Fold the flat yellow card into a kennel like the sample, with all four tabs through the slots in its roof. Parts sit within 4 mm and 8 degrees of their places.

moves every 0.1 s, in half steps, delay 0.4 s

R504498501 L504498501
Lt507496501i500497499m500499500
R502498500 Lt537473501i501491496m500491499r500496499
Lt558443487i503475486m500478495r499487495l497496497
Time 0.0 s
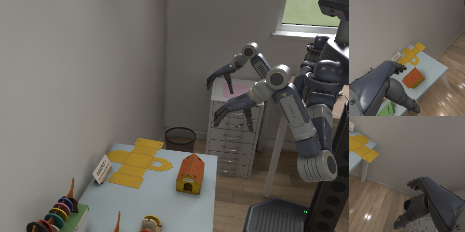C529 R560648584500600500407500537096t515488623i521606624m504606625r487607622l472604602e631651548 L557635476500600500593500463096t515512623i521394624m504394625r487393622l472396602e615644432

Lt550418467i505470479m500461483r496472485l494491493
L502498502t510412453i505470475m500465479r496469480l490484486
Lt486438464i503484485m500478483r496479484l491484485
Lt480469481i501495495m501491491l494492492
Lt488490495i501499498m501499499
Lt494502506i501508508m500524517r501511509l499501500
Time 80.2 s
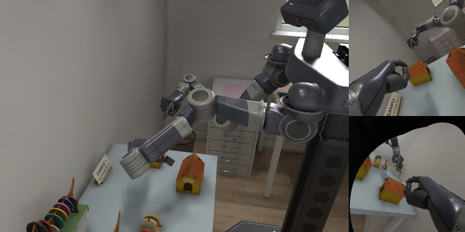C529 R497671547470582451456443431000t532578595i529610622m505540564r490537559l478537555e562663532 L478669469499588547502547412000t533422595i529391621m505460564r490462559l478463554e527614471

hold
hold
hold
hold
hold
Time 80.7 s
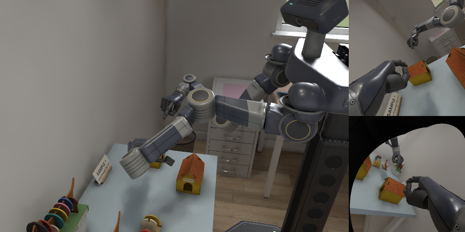C529 R497671548470582451456443431000t532578595i529610622m505540564r490537559l478537555e562663532 L478669469499588547502547412000t533422595i529391621m505460564r490462559l478463554e527614471

done
